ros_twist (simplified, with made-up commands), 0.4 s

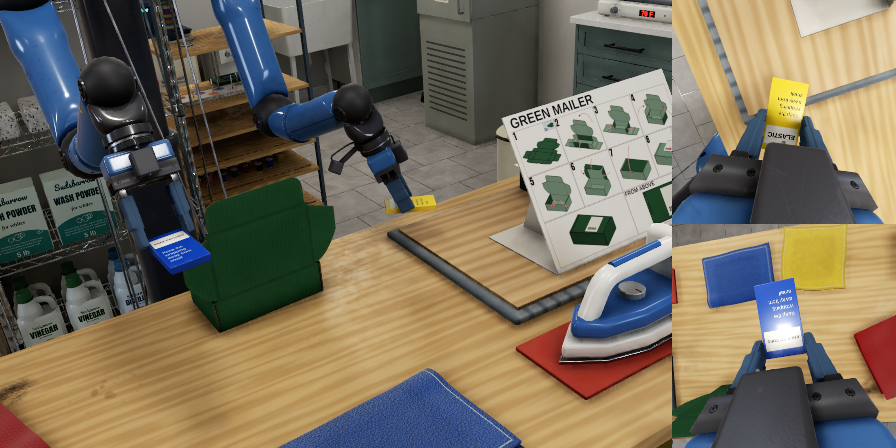R 703 -215 1202, 48 0 -88, -1 -100 0, 56. L 563 305 1032, 21 32 -93, 84 -54 0, 49. Base. Camera 1598 -449 1624, -78 44 -44, 54 84 -11

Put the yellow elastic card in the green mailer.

right_twist: {linear: {x: 0.000, y: 0.000, z: 0.000}, angular: {x: 0.00, y: 0.00, z: 0.00}}
right_gripper: {position: 0.038}
left_twist: {linear: {x: -0.084, y: -0.196, z: 0.013}, angular: {x: 0.00, y: 0.00, z: -0.67}}
left_gripper: {position: 0.030}
cmd_vel: {linear: {x: 0.000, y: 0.000}, angular: {z: 0.000}}
